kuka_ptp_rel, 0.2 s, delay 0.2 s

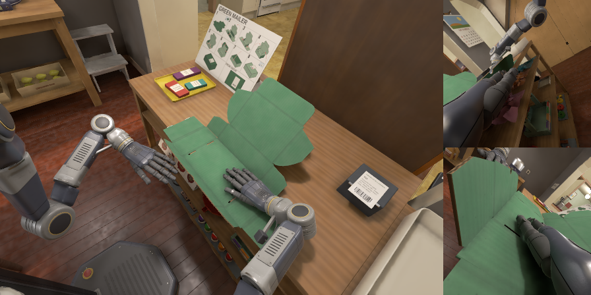R joints 33 55 -60 47 103 -82 -92, 553 -125 814, 1 34 -94, -2 94 34, 30, tips 56 104 74, 27 143 97, 4 154 101, -17 144 98, -40 123 85. L joints 83 -13 -52 111 57 -107 -83, 348 108 835, 17 -44 -88, -31 82 -47, 30, tips 55 -104 74, 26 -143 97, 4 -154 102, -18 -145 97, -40 -123 85. Torso joints 545. Base. Camera 262 -302 1485, 44 46 -77, 78 -62 7

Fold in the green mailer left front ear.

R: PTP_REL {A1 -0.03, A2 0.01, A3 -0.01, A4 0.03, A5 -0.02, A6 0.03, A7 0.06}
R: GRIP(14.8)
R: SET_thumb({thumb_x 1.5, thumb_y 0.2, thumb_z 0.0})
L: PTP_REL {A1 0.29, A2 4.68, A3 -1.04, A4 -0.07, A5 0.89, A6 -0.21, A7 2.62}
L: GRIP(30.3)
